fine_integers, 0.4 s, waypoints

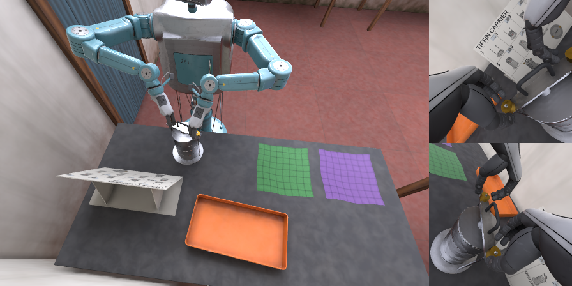R 455 -63 241, 0 0 -100, 86 52 0, 34, tips 15 23 124, 21 71 125, 4 72 126. L 503 70 240, 0 1 -100, -95 30 1, 34, tips 15 -23 124, 21 -72 126, 4 -72 126. Base. Camera 988 185 965, -51 -4 -86, -10 99 2
45499,-6318,24059,-15441,-27334,-6,3369,1534,2253,12410,2106,7080,12515,388,7165,12562,50343,6952,24017,-18612,25309,119,3394,1469,-2266,12430,2065,-7154,12551,436,-7165,12550,0,0,0

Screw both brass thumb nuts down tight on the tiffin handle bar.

45406,-6762,23148,-16335,-26817,-4,1963,1540,3311,12314,2106,6401,12426,388,6550,12494,50351,6775,23157,-17794,25970,-40,1488,1579,-3778,12134,2064,-6003,12365,437,-6405,12364,10,-5,-1
